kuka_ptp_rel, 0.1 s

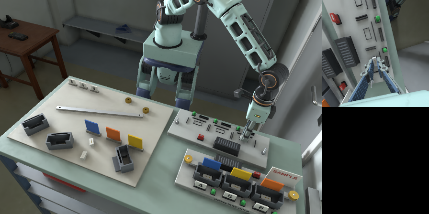R joints -34 51 25 80 -24 55 -21, 417 442 926, 0 0 -100, -100 9 0, 13. Torso joints 405. Base. Camera 1070 284 1616, -69 -20 -70, -32 95 5

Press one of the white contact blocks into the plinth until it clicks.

PTP_REL {A1 -0.04, A2 0.17, A3 -0.01, A4 -0.23, A5 -0.01, A6 0.11, A7 -0.03}
GRIP(22.9)
